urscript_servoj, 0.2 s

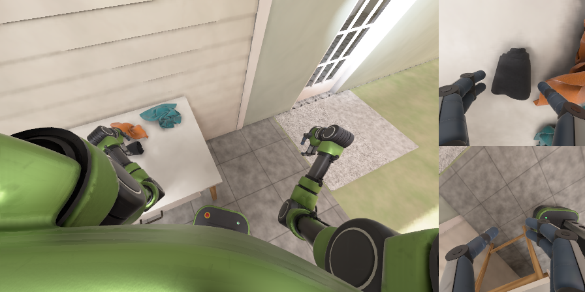R joints 19 12 107 17 -82 156, 561 -348 946, 0 0 -100, -99 -15 0, 45, tips 0 -32 145, 12 31 147, -12 31 147. L joints 58 12 93 20 -69 151, 384 646 870, 1 1 -100, 86 50 2, 88, tips 0 53 146, 12 -52 147, -12 -52 147. Torso joints 658. Base. Camera 97 16 1645, 47 11 -88, 22 -97 0
servoj([0.3243, 0.2024, 1.8670, 0.2976, -1.4320, 2.7247]) # right
rq_move(164) # right
set_thumb([0.000, -0.032, 0.145]) # right
set_index([0.012, 0.031, 0.147]) # right
set_middle([-0.012, 0.031, 0.147]) # right
servoj([1.0199, 0.2088, 1.6234, 0.3410, -1.2002, 2.6285]) # left
rq_move(77) # left
set_thumb([0.000, 0.053, 0.146]) # left
set_index([0.012, -0.052, 0.147]) # left
set_middle([-0.012, -0.052, 0.147]) # left
set_torso([0.658])
set_base([0.000, 0.000, 0.0000])

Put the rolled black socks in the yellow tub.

set_thumb([0.000, -0.032, 0.146]) # right
set_index([0.012, 0.030, 0.147]) # right
set_middle([-0.012, 0.030, 0.147]) # right
servoj([1.0188, 0.2051, 1.5841, 0.3467, -1.1582, 2.6133]) # left
rq_move(75) # left
set_thumb([0.000, 0.054, 0.146]) # left
set_middle([-0.012, -0.053, 0.147]) # left
set_base([0.000, 0.000, -0.0004])
